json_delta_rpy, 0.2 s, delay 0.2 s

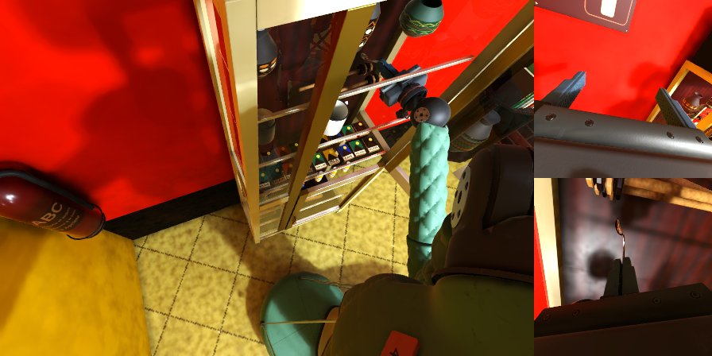R 239 -746 1215, 74 -67 -7, 58 69 -43, 2. L 808 95 1587, 45 -89 -7, -89 -46 5, 110. Camera 313 -54 1743, 15 -38 -91, -91 -41 2

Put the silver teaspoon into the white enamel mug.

{"right": {"position": {"x": -4.0, "y": 16.8, "z": 2.1}, "rotation": {"roll": 10.3, "pitch": -7.7, "yaw": 4.6}, "grip": 0.00}}
